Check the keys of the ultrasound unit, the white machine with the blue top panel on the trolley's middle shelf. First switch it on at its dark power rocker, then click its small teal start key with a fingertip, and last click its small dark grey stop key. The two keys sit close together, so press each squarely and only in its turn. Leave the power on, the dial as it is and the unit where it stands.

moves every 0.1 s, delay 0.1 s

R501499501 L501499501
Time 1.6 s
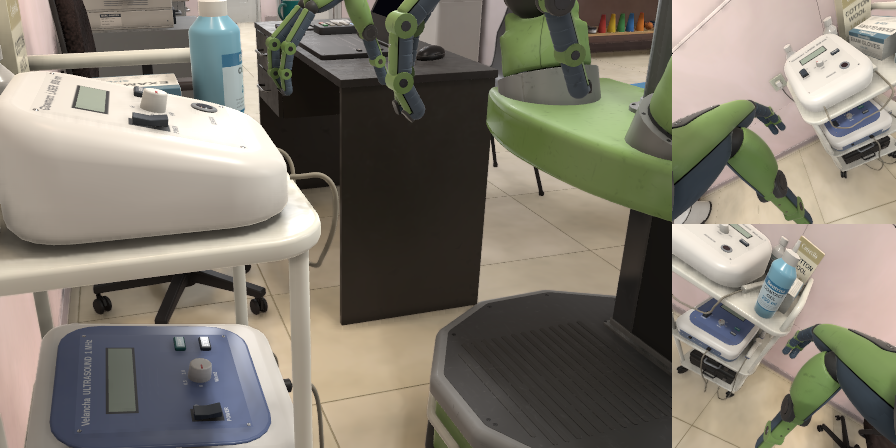C523 R499548490500600500405500468118t515472641i523610644m506610644e548436573 L528528379500600500595500532118t515527641i523390644m506390644e627435433

Lt508495502i500496499m500499500
Lt539471504i501482494m500490500
R500499501 Lt569432490i502470487m499465495
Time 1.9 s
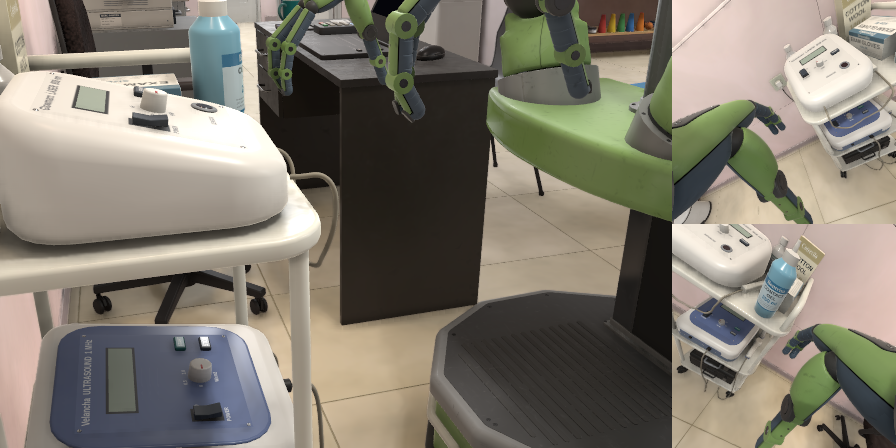C523 R499548490500600500405500468118t515472641i523610644m506610644e548436573 L528528379500600500595500532118t520525642i523388643m506389644e627435433

Lt565397465i503456473m498457490
Lt520385445m498452478
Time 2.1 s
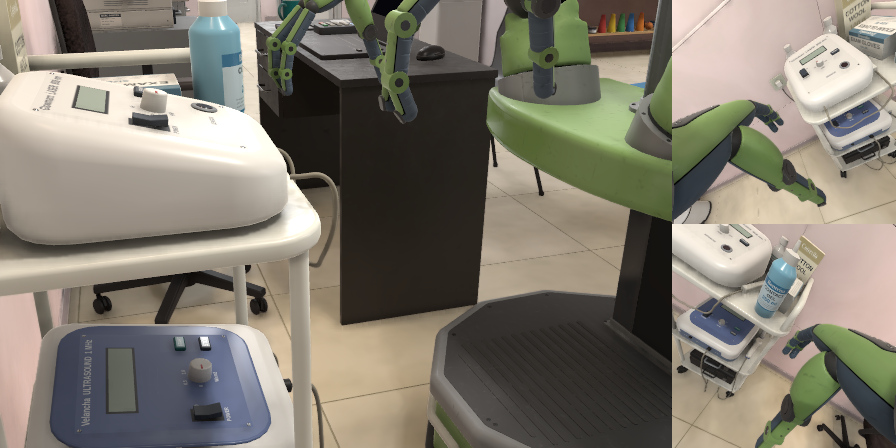C523 R499548490500600500405500468118t515472641i523610644m506610644e548436573 L528528379500600500595500532104t571486641i525366635m506367643e627435433

Lt481413452i502481484m499473484
Lt476457476i501493492m500485488
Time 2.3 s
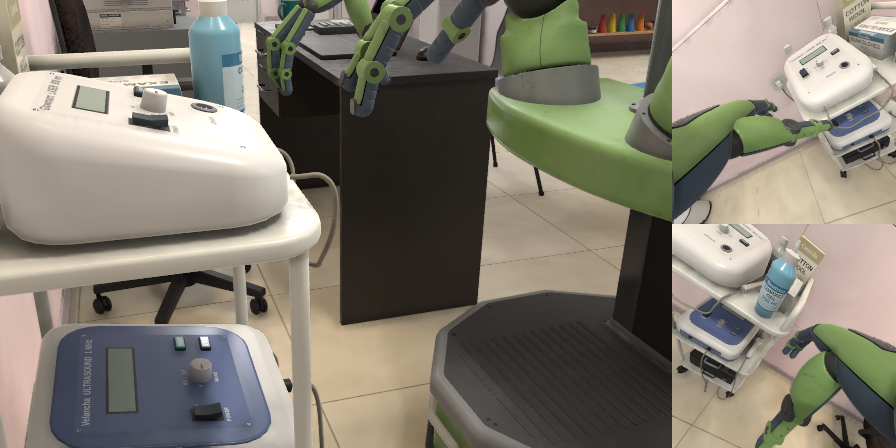C523 R499548490500600500405500468118t515472641i523610644m506610644e548436573 L528528379500600500595500532054t591408601i526342618m504337629e627435433

Lt486488495i498503503
Lt495510509i491529523m499531520
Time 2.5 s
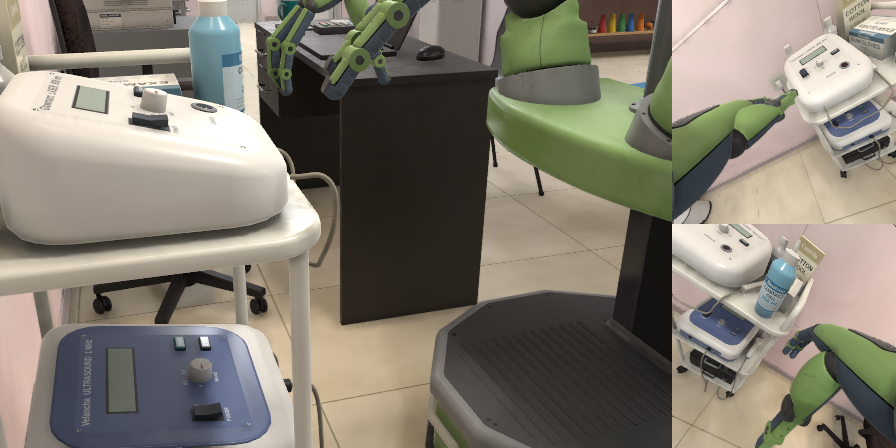C523 R499548490500600500405500468118t515472641i523610644m506610644e548436573 L528528379500600500595500532034t571383587i527339614m504330623e627435433

Lt488528515i488576537m499594522
Lt474545512i491603526m501629478
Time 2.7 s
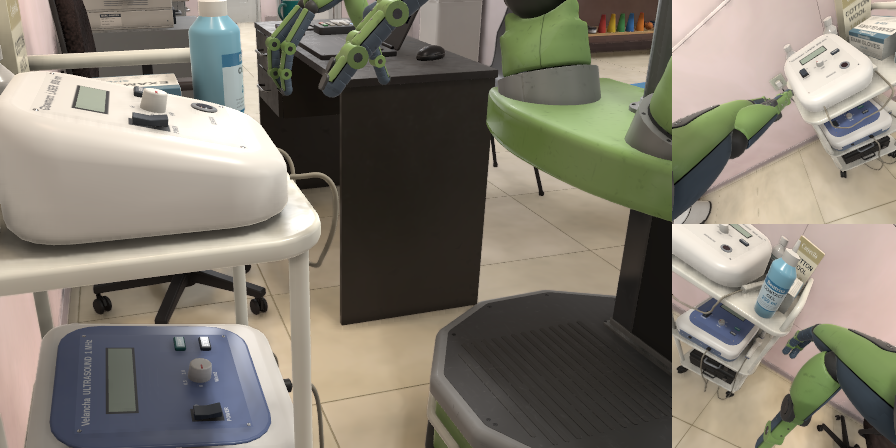C523 R499548490500600500405500468118t515472641i523610644m506610644e548436573 L528528379500600500595500532022t568388593i521355629m504346636e627435433

Lt460556498i497582508m503600439
Lt466542492i501546496m503545442
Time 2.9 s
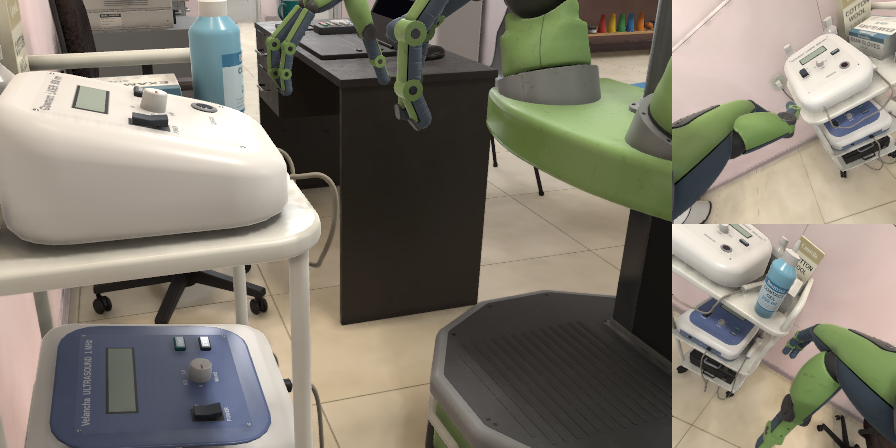C523 R499548490500600500405500468118t515472641i523610644m506610644e548436573 L528528379500600500595500532000t552416602i514426651m504445629e627435433

Lt478526491i501516496
Lt491511496i500509497
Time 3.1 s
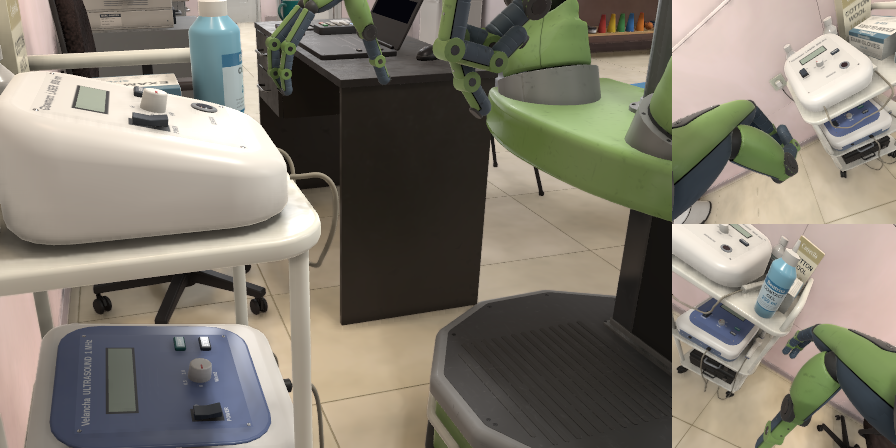C523 R499548490500600500405500468118t515472641i523610644m506610644e548436573 L528528379500600500595500532000t528445594i515451647m506466587e627435433

Lt496505498i500505498m500501497
L499504503499500502500i500504498m500501497
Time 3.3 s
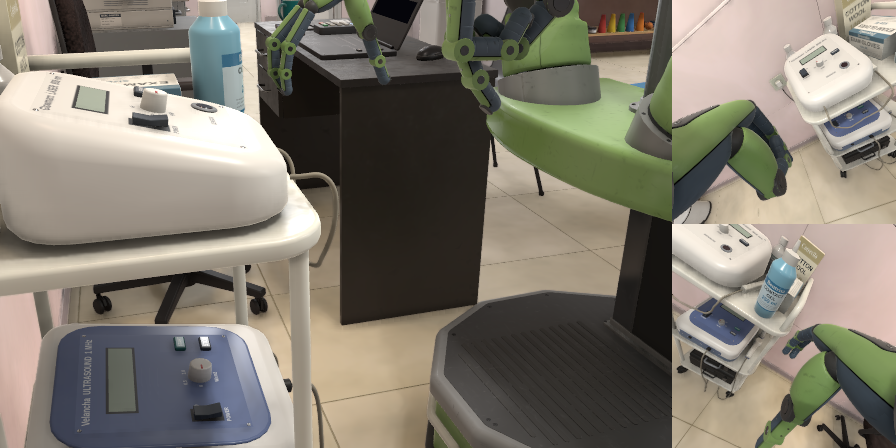C523 R499548490500600500405500468118t515472641i523610644m506610644e548436573 L528528379500600500595500532000t523451592i515456645m506467586e627435433

L496512506498501504500m500501497
L494520508498502506500m500500498
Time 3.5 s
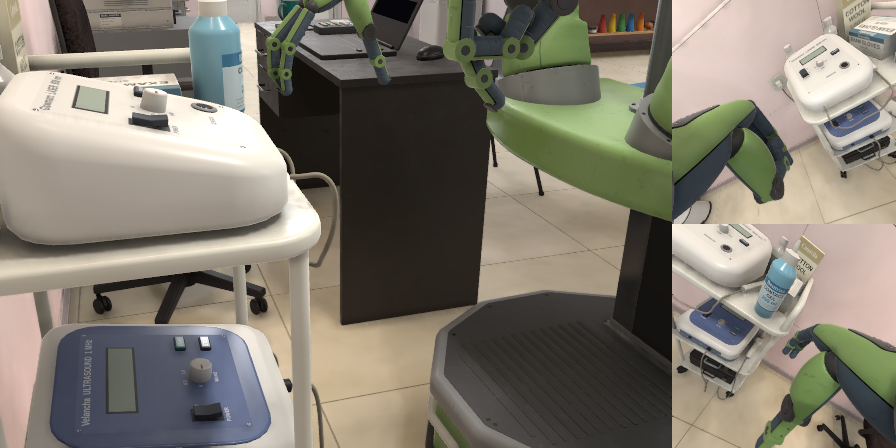C523 R499548490500600500405500468118t515472641i523610644m506610644e548436573 L528529380499600500595501532000t522452591i516458644m506467584e627435433

L493524509498502507500m500500498
L493525509498502508500m500499498
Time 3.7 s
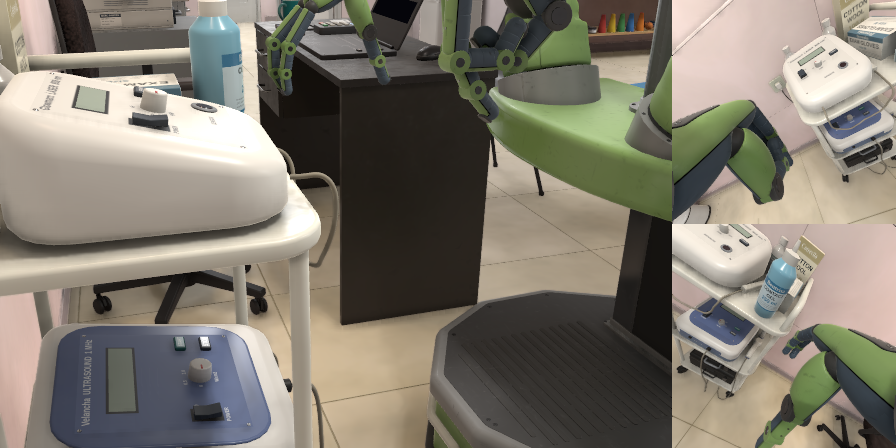C523 R499548490500600500405500468118t515472641i523610644m506610644e548436573 L526532381495600499595505531000t522452591i516459644m507467583e626435432

L492525509498501508500
L493523508497501507500
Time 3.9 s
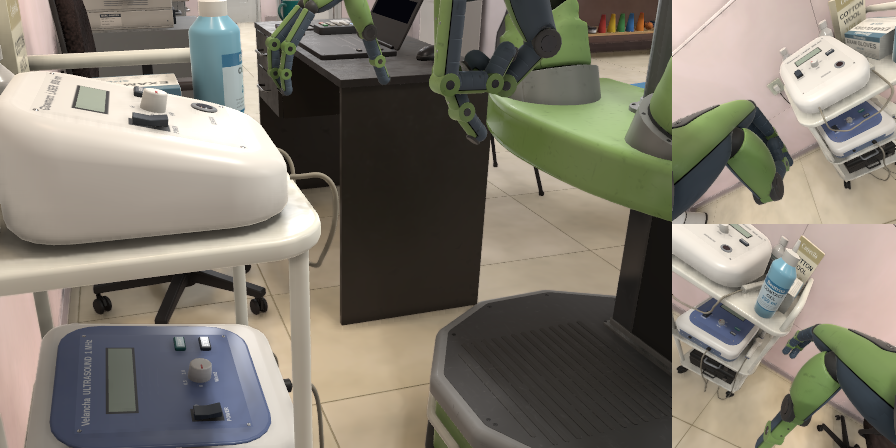C523 R499548490500600500405500468118t515472641i523610644m506610644e548436573 L525537382491600498595510529000t522452591i516459644m507467581e625436431

L495518507498501505500
L497513505498501504500e502506488
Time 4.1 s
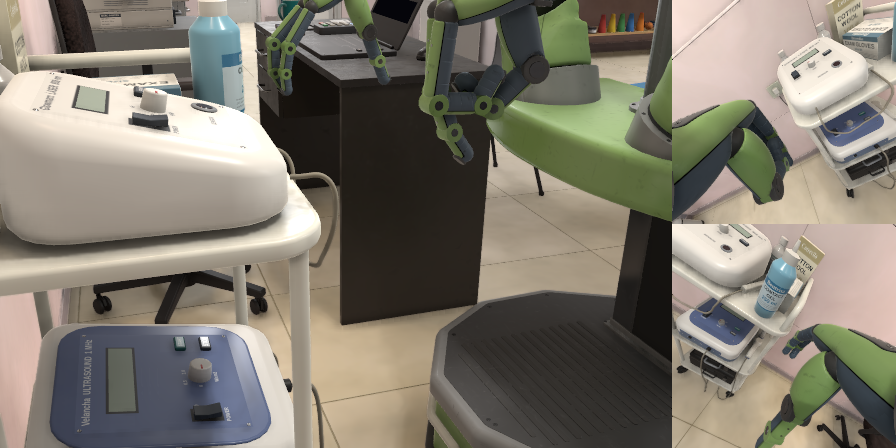C523 R499548490500600500405500468118t515472641i523610644m506610644e548436573 L523541383487599496595514529000t522452591i516459644m507466581e624437429

L498509504499501503500
L497509503499501503500
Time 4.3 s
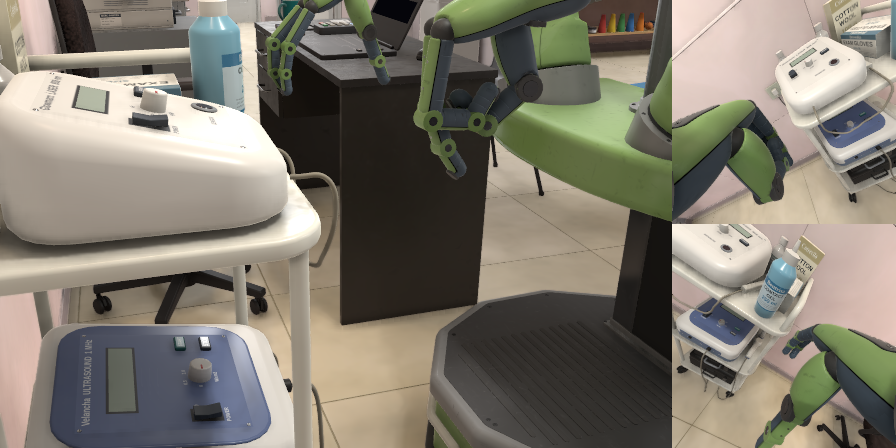C523 R499548490500600500405500468118t515472641i523610644m506610644e548436573 L522543384485599495595516528000t522452591i516459644m507466581e624438427

L496510504499501503500
L497509504
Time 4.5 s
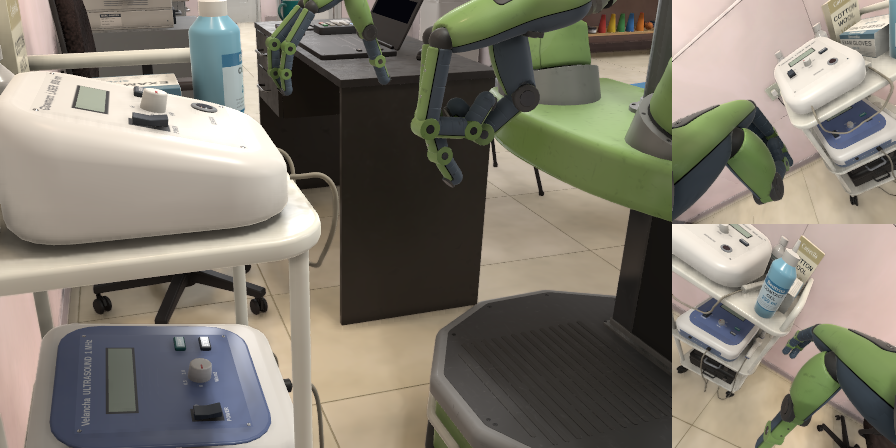C523 R499548490500600500405500468118t515472641i523610644m506610644e548436573 L522545384483598495595518528000t522452591i516459644m507466581e625439425

L498507504499500503500
L499507504
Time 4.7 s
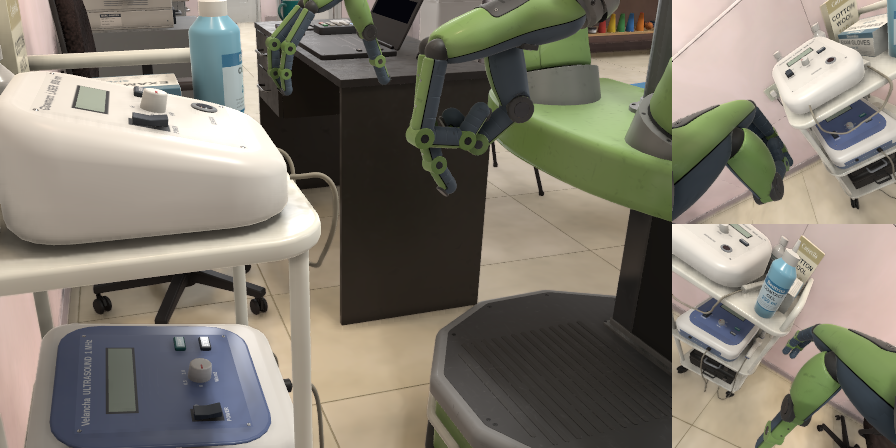C523 R499548490500600500405500468118t515472641i523610644m506610644e548436573 L521547385482598495594519527000t522452591i516459644m507466581e626441422

L499509504500501502500e518520470
L498508504500501503500e520523468
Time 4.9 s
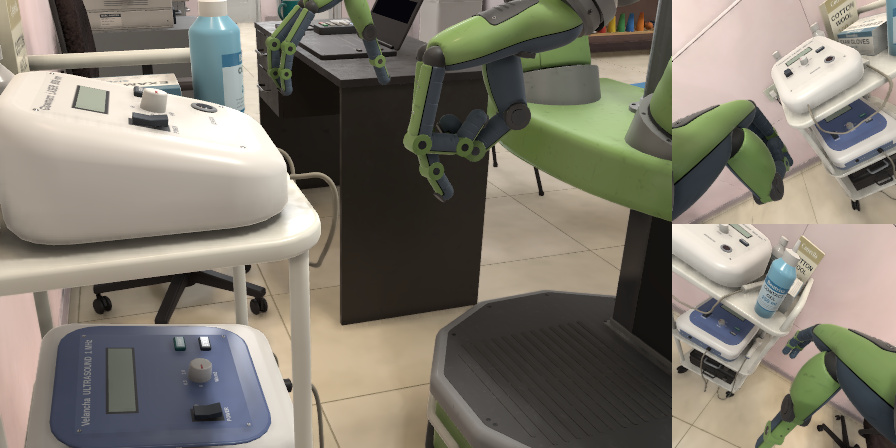C523 R499548490500600500405500468118t515472641i523610644m506610644e548436573 L521549385481598494594520527000t522452591i516459644m507466581e630444417

L498504503499501503500e521525470
L498504502499500503500e520524473
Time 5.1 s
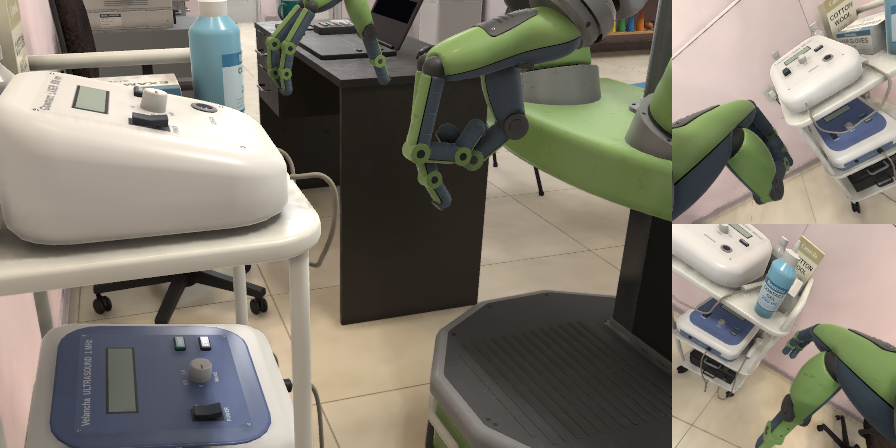C523 R499548490500600500405500468118t515472641i523610644m506610644e548436573 L520550386480598495594521526000t522452591i516459644m507466581e633448412

L499504503499500503500e516523476
L498506504499501503500e513522477
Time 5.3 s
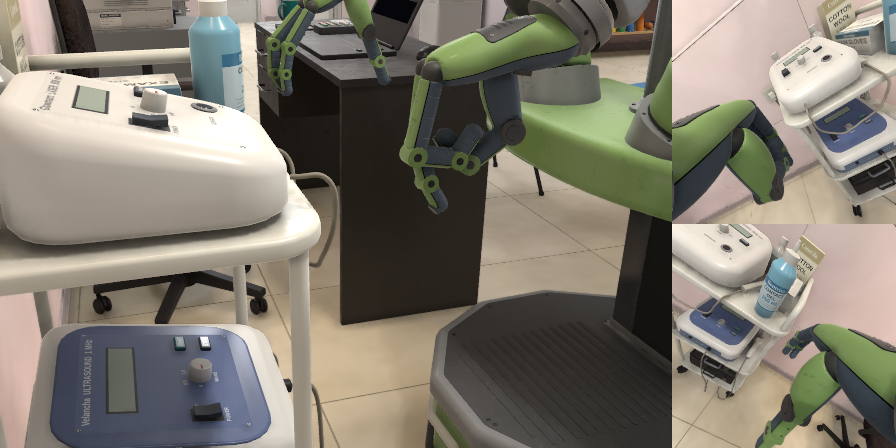C523 R499548490500600500405500468118t515472641i523610644m506610644e548436573 L520551386478597494594523526000t522452591i516459644m507466581e636452408

L497510505499501504500e514529471
L494519507498501506500e516547459
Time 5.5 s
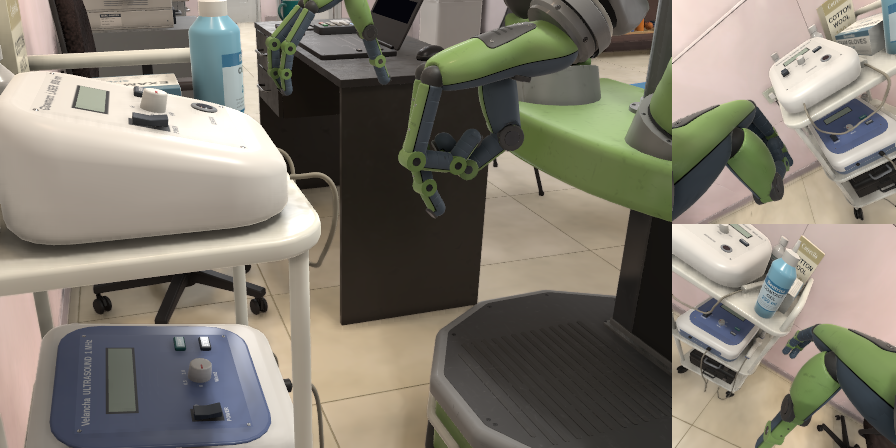C523 R499548490500600500405500468118t515472641i523610644m506610644e548436573 L519552387476597493593525526000t522452591i516459644m507466581e638456403

L491528509498501509500e517564451
L489533511497502510500e514573450
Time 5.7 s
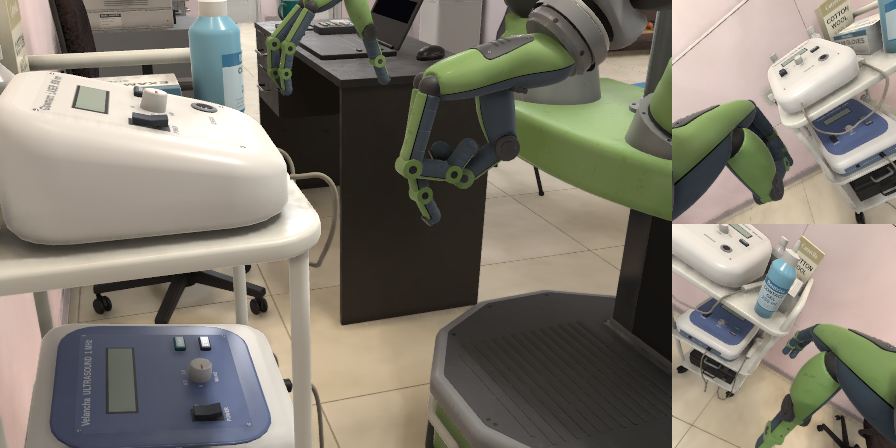C523 R499548490500600500405500468118t515472641i523610644m506610644e548436573 L518556387473596493593528525000t522452591i516459644m507466581e641466395

L486540513497503512500e508582452
L483547516496503514500e502591455
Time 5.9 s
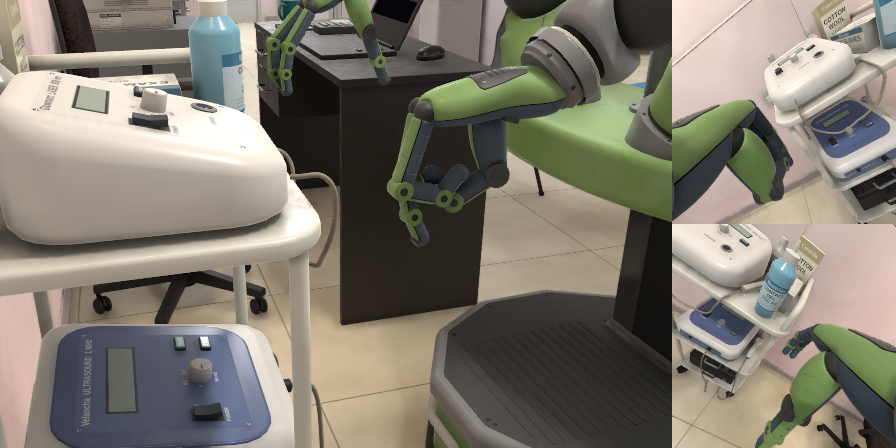C523 R499548490500600500405500468118t515472641i523610644m506610644e548436573 L516562389467594492591534523000t522452591i516459644m507466581e643479387

L480554518496503516500e495598461
L477557519496504518500e492602469
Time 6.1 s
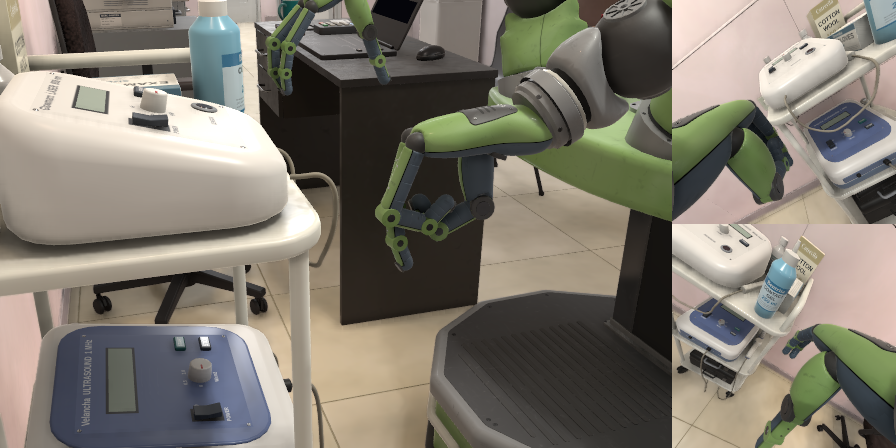C523 R499548490500600500405500468118t515472641i523610644m506610644e548436573 L512570391459591490588542521000t522452591i516459644m507466581e643495380

L473558519496504518500e485600478
Re500500499 L470559517496504518500e479594486
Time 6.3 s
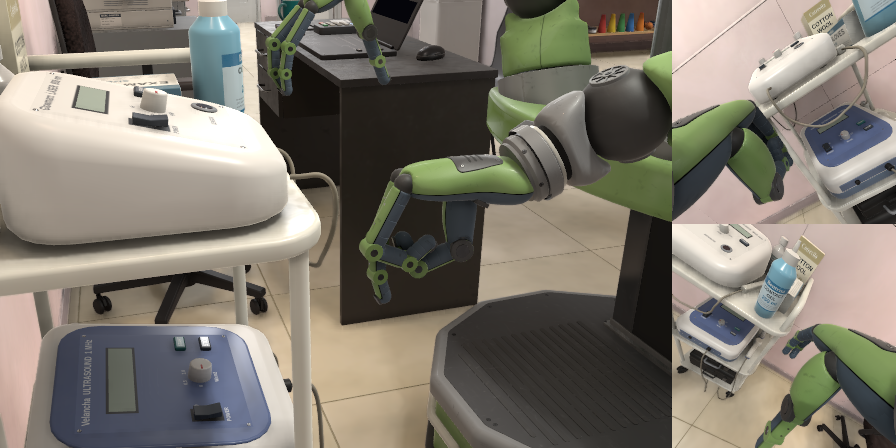C523 R499548490500600500405500468118t515472641i523610644m506610644e548436573 L508580394450586489584551518000t522452591i516459644m507466581e640512375

L464555515496504517500e472586494
L458551513497504515500
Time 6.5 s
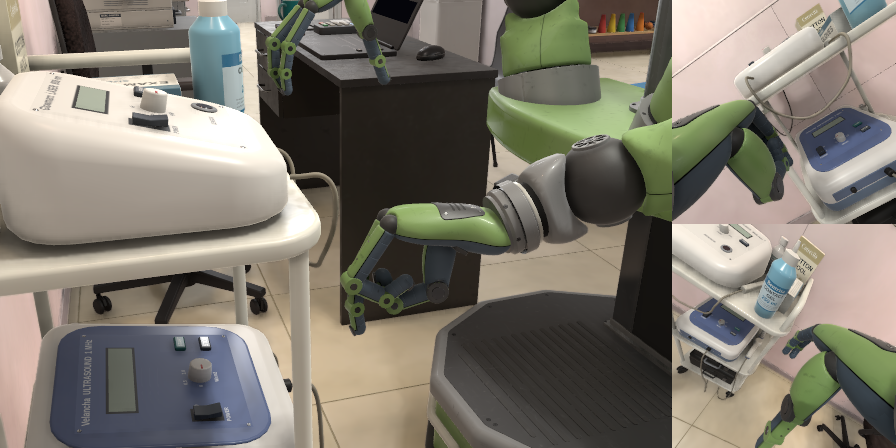C523 R499548490500600500405500468118t515472641i523610644m506610644e548436573 L502590397441580489579560516000t522452591i516459644m507466581e636527374

L451541509497503513500
L446531505498502510500
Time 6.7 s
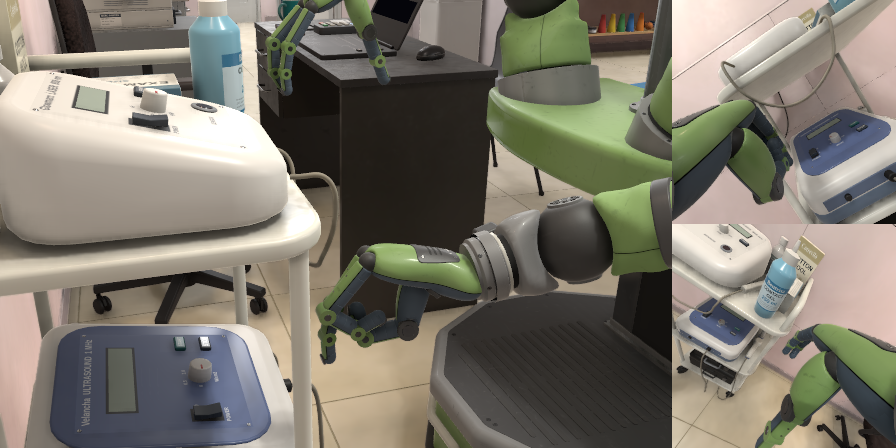C523 R499548490500600500405500468118t515472641i523610644m506610644e548436573 L494598399434574489573567513000t522452591i516459644m507466581e630542374

L447519503498501507500
L453509502499501504500
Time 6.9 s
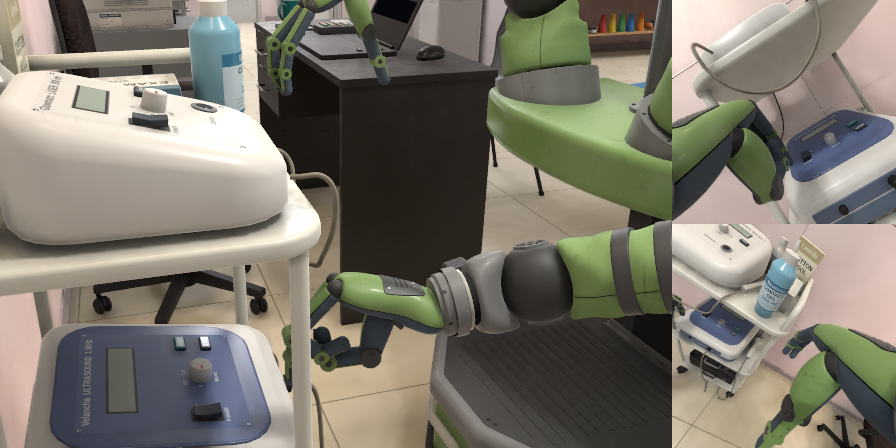C523 R499548490500600500405500468118t515472641i523610644m506610644e548436573 L484604399430570489569571511000t522452591i516459644m507466581e623551376

L465502501e471515506
L477498501e481508504
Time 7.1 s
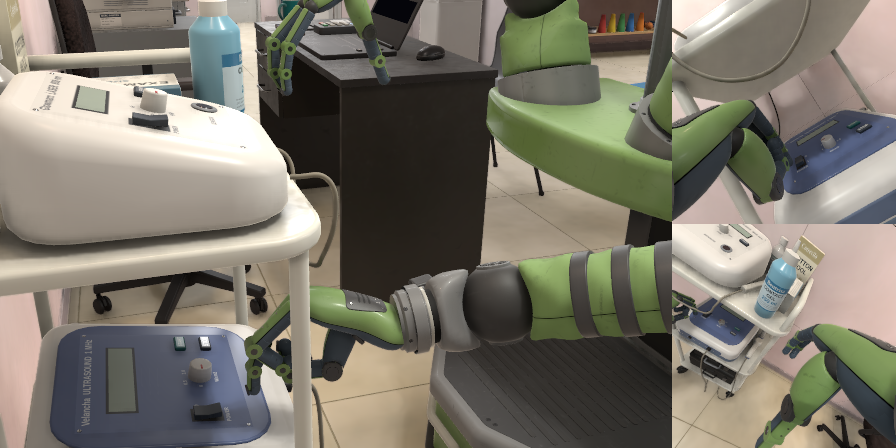C523 R499548490500600500405500468118t515472641i523610644m506610644e548436573 L476605400428569489568573510000t522452591i516459644m507466581e617554377

L488498501500500501500e489506503
Le495502501
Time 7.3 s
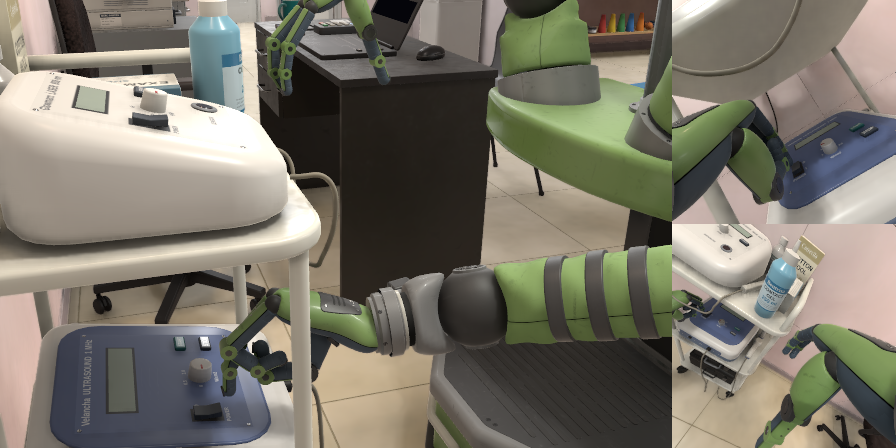C523 R499548490500600500405500468118t515472641i523610644m506610644e548436573 L472605400428569489568573510000t522452591i516459644m507466581e615555378

hold
hold
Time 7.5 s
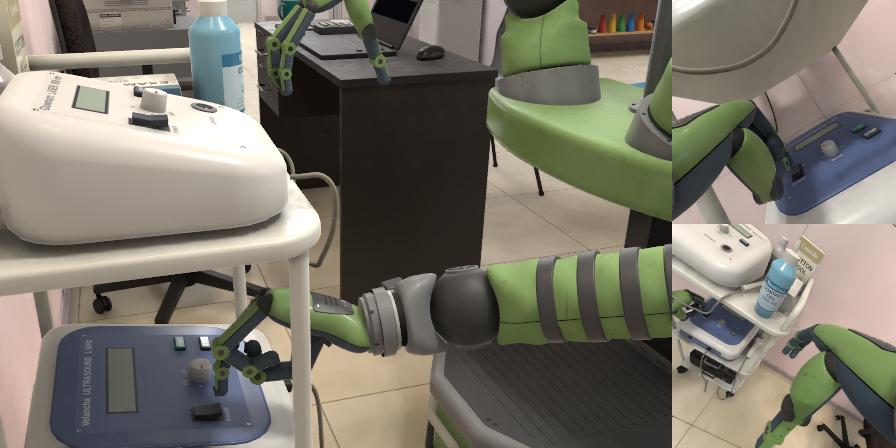C523 R499548490500600500405500468118t515472641i523610644m506610644e548436573 L471605400428568489567573510000t522452591i516459644m507466581e615555378

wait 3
L501498501
L501497501
hold
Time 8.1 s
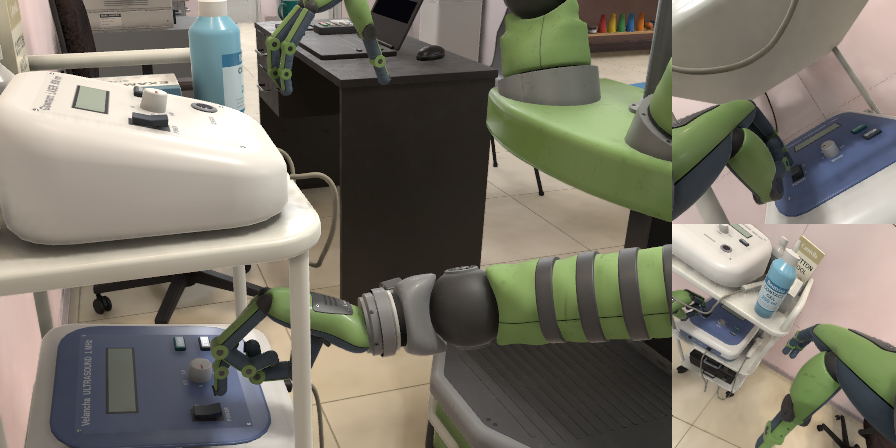C523 R499548490500600500405500468118t515472641i523610644m506610644e549436573 L471605400428568489567573510000t522452591i516459644m507466581e615555378

hold
hold
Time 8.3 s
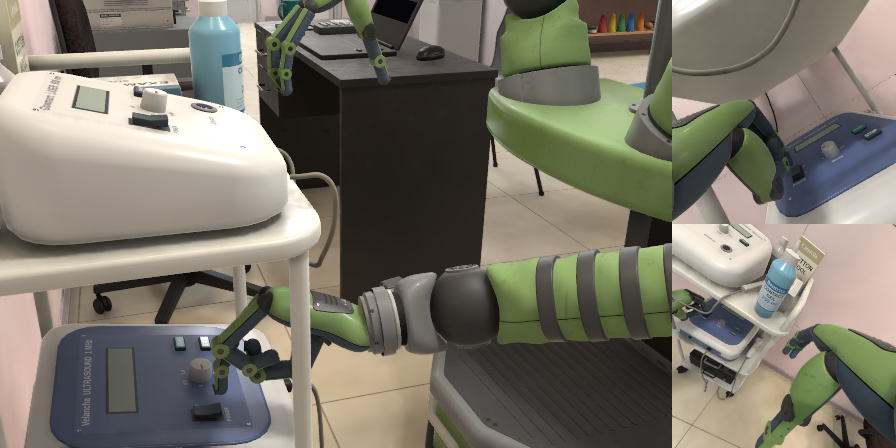C523 R499548490500600500405500468118t515472641i523610644m506610644e548436573 L472605400428568489567573510000t522452591i516459644m507466581e615554378

L498501501500500494500
L495504501501500488500
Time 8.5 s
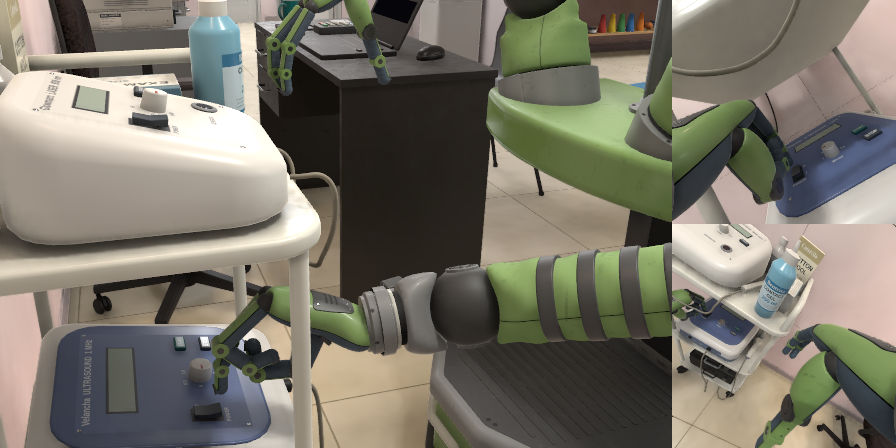C523 R499548490500600500405500468118t515472641i523610644m506610644e548436573 L472605400428568489567573511000t522452591i516459644m507466581e614553378

L494505500502500483500
L494506499503500482500
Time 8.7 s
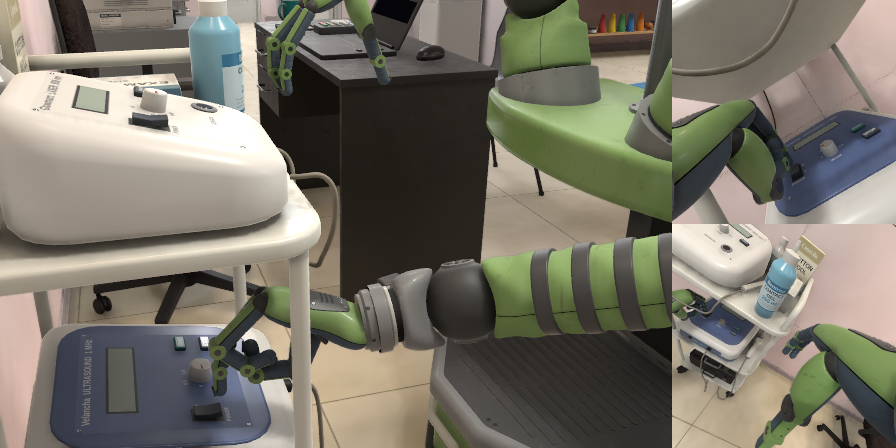C523 R499548490500600500405500468118t515472641i523610644m506610644e548436573 L471606400433574490573568511000t522452591i516459644m507466581e609544376

L496506499502500484500
L498507499502500488500
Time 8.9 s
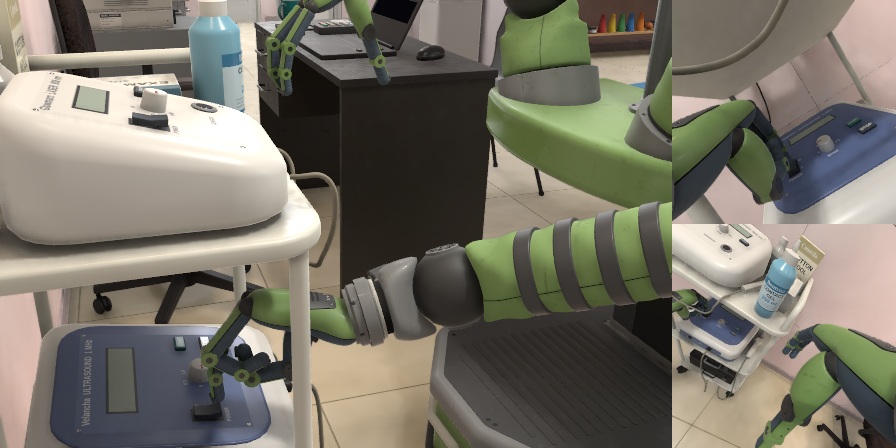C523 R499548490500600500405500468118t515472641i523610644m506610644e548436573 L470608400441581491580559512000t522452591i516459644m507466581e603535376

L499508500501500491500
L499510500501500493500
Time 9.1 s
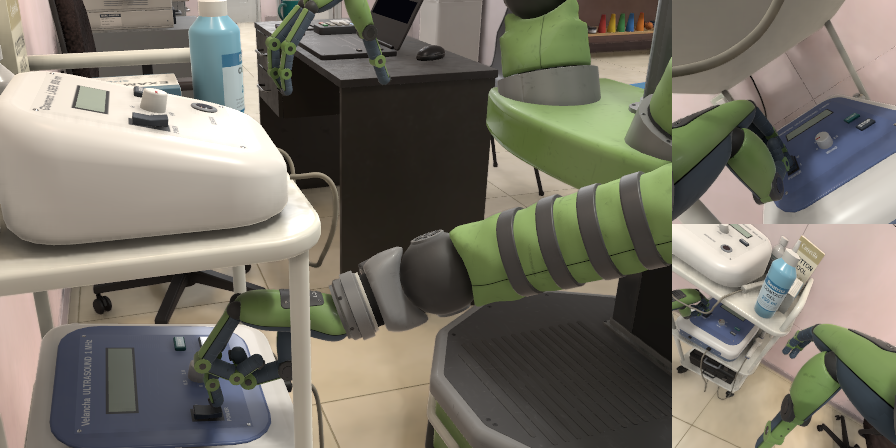C523 R499548490500600500405500468118t515472641i523610644m506610644e548436573 L470608400447584492583554512000t522452591i516459643m507466581e600530377

L500513500501500494500
L500514500501499494500i499499501
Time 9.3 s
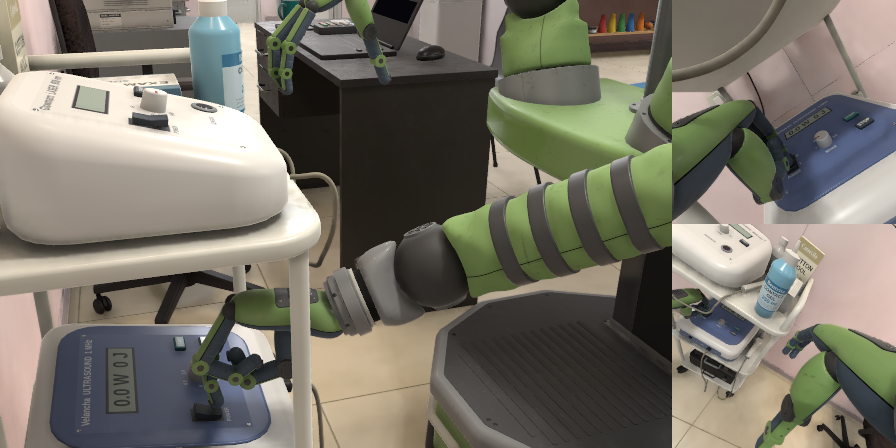C523 R499548490500600500405500468118t515472641i523610644m506610644e548436573 L470608400450586493585551513000t522452591i516459643m507466581e598527377

L501515500e494504502
Li500500501e497508501
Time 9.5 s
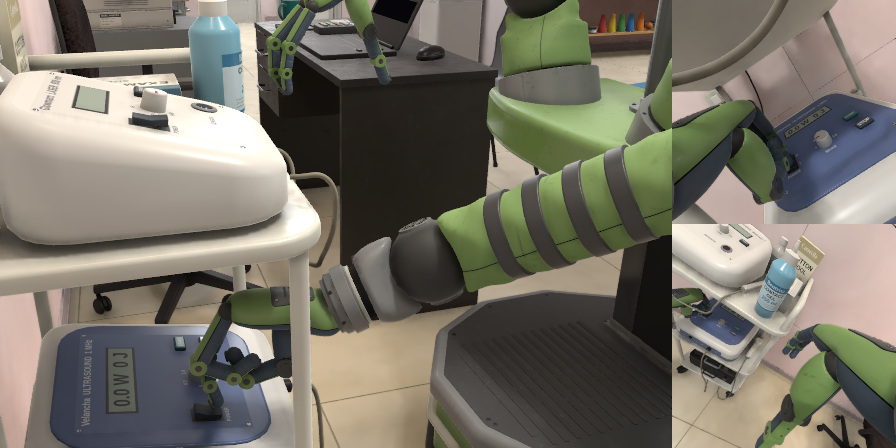C523 R499548490500600500405500468118t515472641i523610644m506610644e548436572 L470608400452587493586549513000t522452591i515459643m507466581e597525378

hold
hold
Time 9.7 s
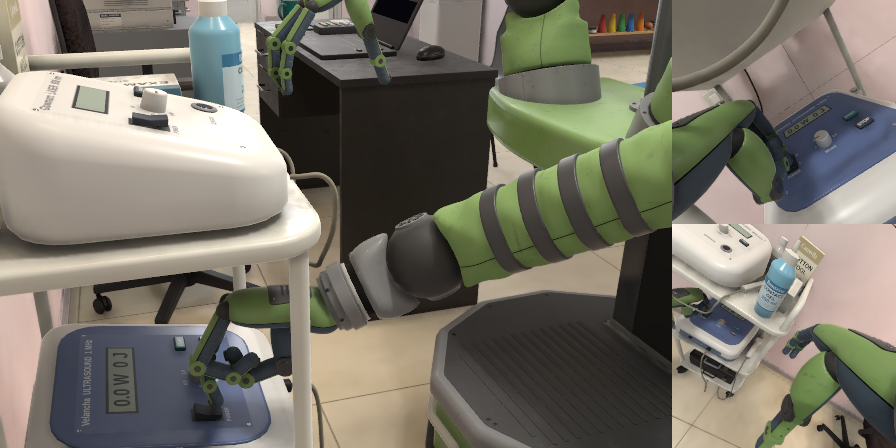C523 R499548490500600500405500468118t515472641i523610644m506610644e548435572 L470608400452588493587548513000t522452591i515459643m507466581e597526377

hold
L502511500500500502500
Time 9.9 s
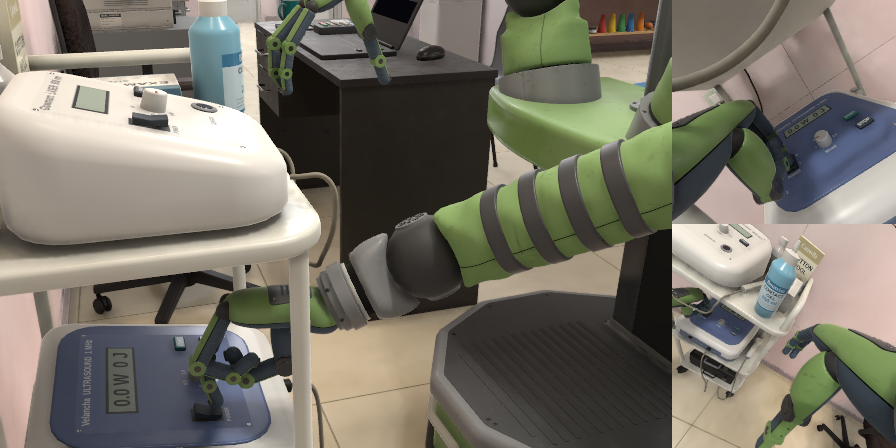C523 R499548490500600500405500468118t515472641i523610644m506610644e548435572 L470608400452588493587548513000t522452591i516459643m507466581e597526377

L503506501499500507500
L505500501498500513500
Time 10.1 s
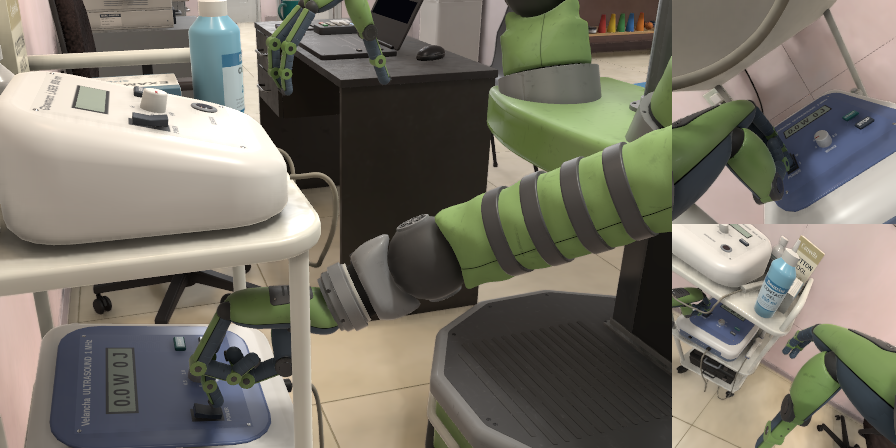C523 R499548490500600500405500468118t515472641i523610644m506610644e548435572 L470608400450586492585551513000t522452591i515458643m507466581e599529377

L505493502497500518500i499500502
L504487507496499522500
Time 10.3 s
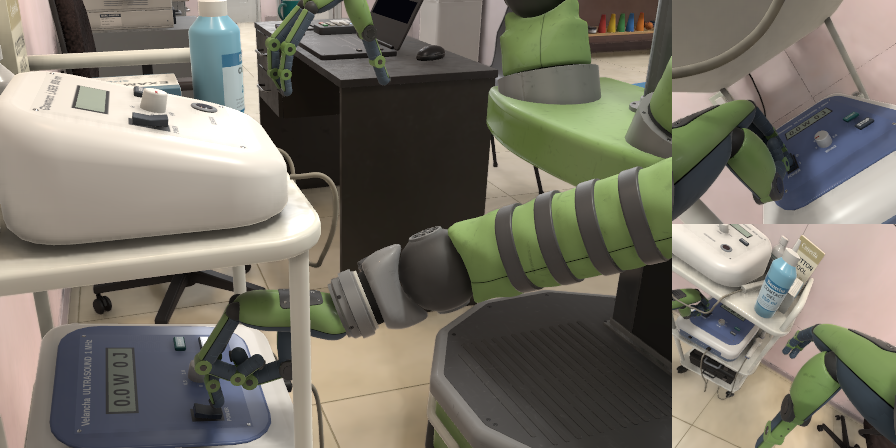C523 R499548490500600500405500468118t515472641i523610644m506610644e548436572 L470608400442581491580558512000t522452591i515458644m507466581e605537376

L502481514496499523500i500501500
L496482523497497518500i500499500
